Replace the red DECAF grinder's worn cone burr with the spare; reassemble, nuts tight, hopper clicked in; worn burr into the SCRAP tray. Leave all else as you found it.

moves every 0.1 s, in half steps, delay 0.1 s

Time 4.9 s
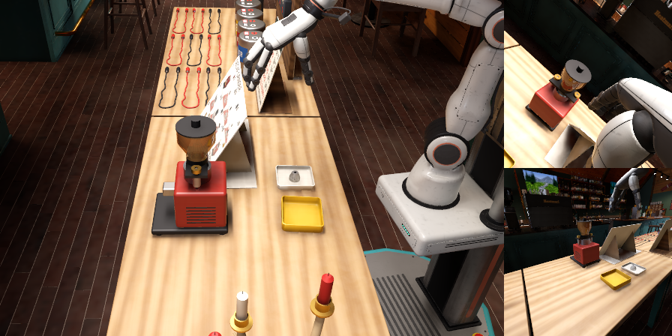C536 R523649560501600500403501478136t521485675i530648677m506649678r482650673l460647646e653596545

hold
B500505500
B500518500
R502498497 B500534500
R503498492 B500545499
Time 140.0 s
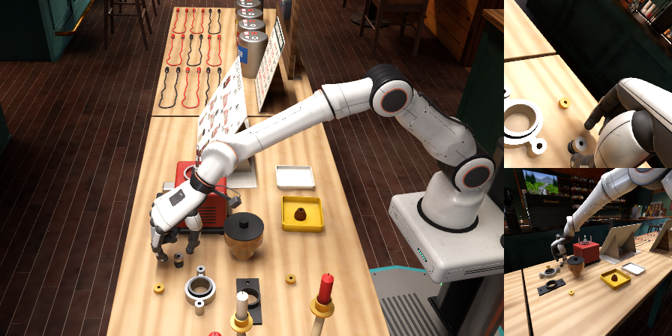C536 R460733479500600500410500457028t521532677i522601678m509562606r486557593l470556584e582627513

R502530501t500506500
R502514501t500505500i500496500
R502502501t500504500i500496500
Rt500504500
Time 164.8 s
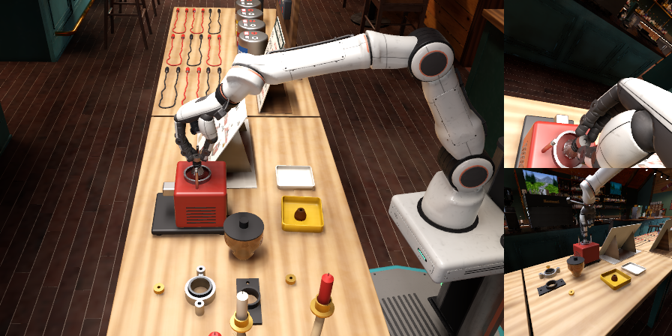C536 R468688527500600499411501546011t515547676i534578678m509581677r486561580l469559572e603608522

Rt515533488
hold
R502496501500502500500
Rt516533488
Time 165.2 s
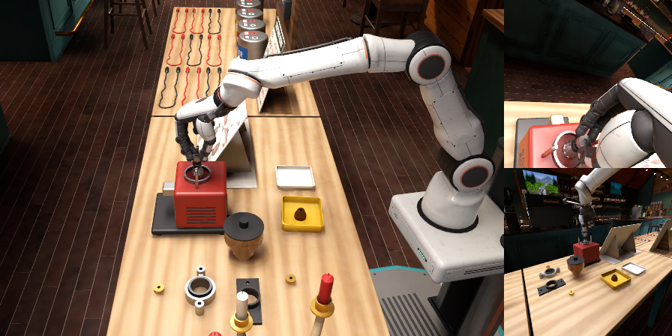C536 R468688527500600500417500556011t515547676i534578678m509581678r486561580l469559572e601609520

hold
hold
Rt514529490i497487495m499486494
Rt506512497i499495498m500494498
Rt499500500i500501500m500501500
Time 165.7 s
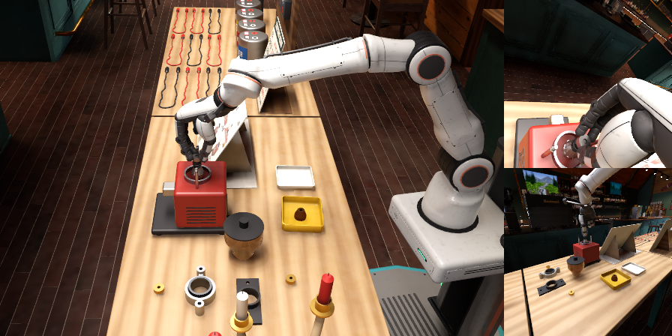C536 R468688527500600500417500556012t516547676i534578678m509581678r486561580l469559572e601609520

R502498501500498500500t499499500
R502498501500476500500t500499500i499502500m500501500
R502498501500452500500t501499500i500502500m500502500
R503498502500442500500t501497500i500505500m500505500r500500501l500500501
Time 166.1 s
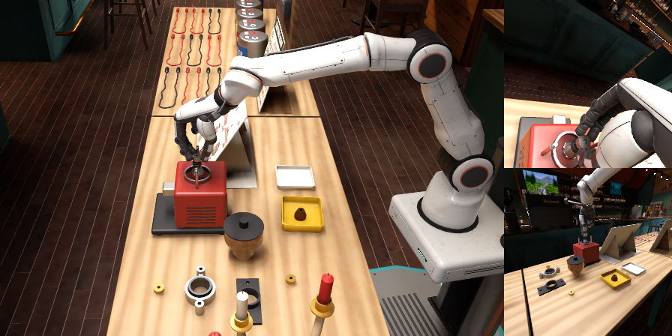C536 R468688527501600500410500545017t515544676i534580678m509583678r486561580l469559572e602609521

R503498502499444502500t503495500i500511500m500509500r500500504l500499502
R503500502497448501500t505496500i499509500m500506500r500497508l501497507
R502498501497448501500t504499500r500495507l501498505
R501498503499446502500t503507500i500496500m500495500r500497510l501497510
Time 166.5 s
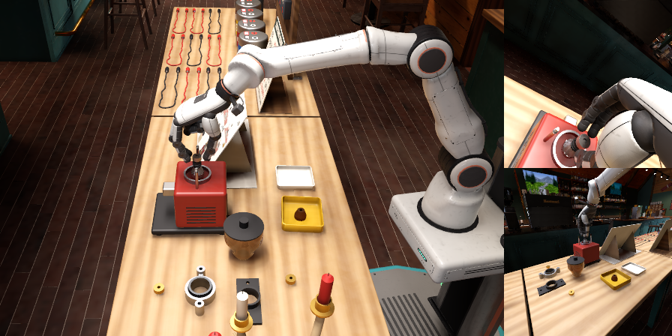C536 R469688527501600501400501504030t519539676i534590678m509591678r486559585l469557577e604607525

R502498504497448501500t501507500i500496500l501499507
R502498501497448501500i500496500m500494500
R500498500497452501500t500499500i500496500m500494500
R502498501497470501500i500496500m500494500
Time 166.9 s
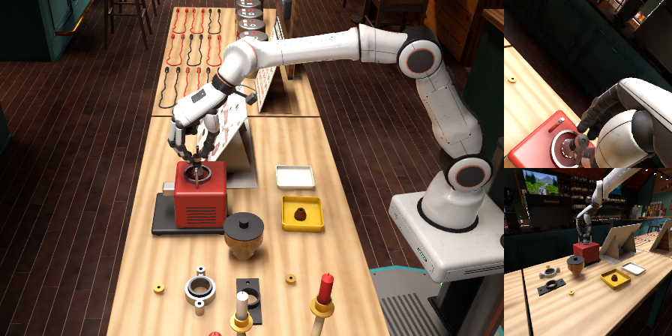C536 R468688527500600501406501465021t521544677i534586678m509585678r486557593l470556584e600610529

Rt500499500i500496500m500494500
R503498499i500495500m500494500
Ri499500500m500494500
Rt501509498i499497499m500496498r500500499l500500499
Rt502522493i498491496m499492494r500500496l500500496
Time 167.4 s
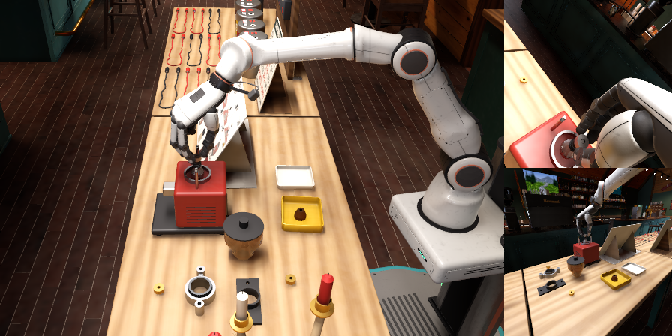C536 R468688527500600500410500457017t521542677i534583678m509578679r486557593l470556585e598612531

R504500500498506499500t504533488i498485494m499486491l501500496
R503498499500526500500t503528491i498487495m499487493r500500496l501501496
R503498499500544500500t503523493i498489496m499489495r500500496l501501496
R503498499500552500500t504525492i497488496m499488494r500500496
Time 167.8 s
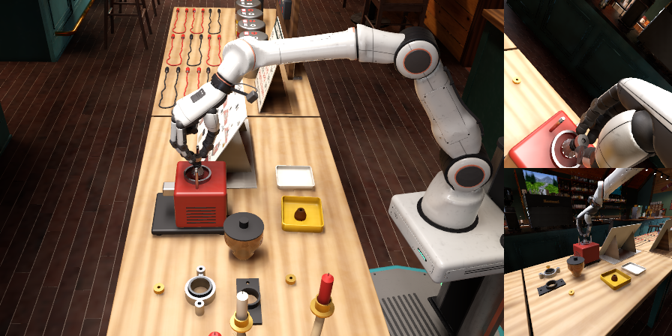C536 R468688527500600500405500469013t519546676i534581677m509578678r486557589l470556580e599611530

R501498498502554501500t507528490i497487495m499485492r500501496l501501497
R503498499502554501500t509531489i497486495m499483491r500501496l500501497
R502498497502552501500r500501496l500501497
R502498494503552499500t511530489i496485494m499487493r499501496l500501497
